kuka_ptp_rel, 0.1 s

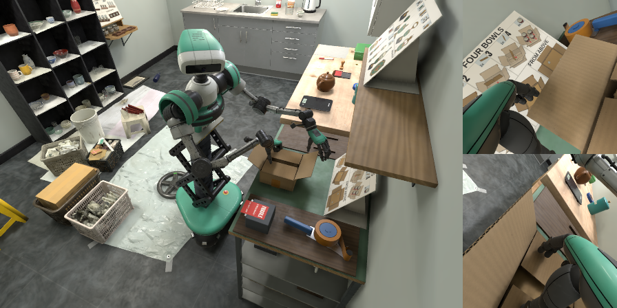R joints 44 20 -46 102 60 -78 -49, 519 38 948, 25 2 -97, -14 99 -1, 87, tips 15 -4 124, 24 98 125, 6 98 125, -10 40 66, -21 39 60. L joints 45 22 -24 80 45 -60 -13, 719 147 962, 18 -12 -98, -84 50 -21, 96, tips 16 12 123, 21 -106 124, 4 -107 125, -13 -107 122, -28 -105 102. Torso joints 321. Base. Camera 915 -961 1930, -41 61 -67, 85 53 -4

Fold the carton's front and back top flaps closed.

R: PTP_REL {A1 0.03, A2 -0.05, A3 -0.02, A4 0.01, A5 -0.03, A6 -0.02, A7 0.04}
R: GRIP(84.4)
R: SET_thumb({thumb_x 0.0, thumb_y -1.0, thumb_z -0.4})
L: PTP_REL {A1 -1.45, A2 1.99, A3 -0.42, A4 4.34, A5 -0.22, A6 -0.98, A7 2.73}
